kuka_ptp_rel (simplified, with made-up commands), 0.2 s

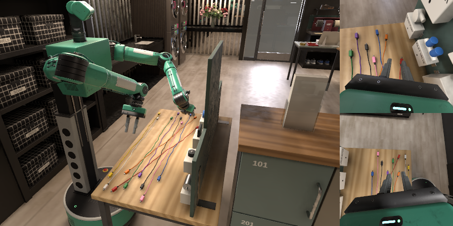R joints 109 39 -128 118 -94 92 -27, 483 -291 1076, -5 -52 -85, -98 -16 15, 28. L joints 79 23 -110 79 53 -92 134, 679 232 942, 23 60 -77, 93 -37 -1, 28. Torso joints 780. Base. Camera 955 -1148 1649, -27 85 -45, 96 29 -1

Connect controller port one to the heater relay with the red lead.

R: PTP_REL {A1 -4.44, A2 1.83, A3 -2.01, A4 -1.99, A5 -4.02, A6 -0.34, A7 6.66}
L: PTP_REL {A1 -1.09, A2 -1.45, A3 -0.16, A4 -3.28, A5 -0.47, A6 1.27, A7 -0.16}
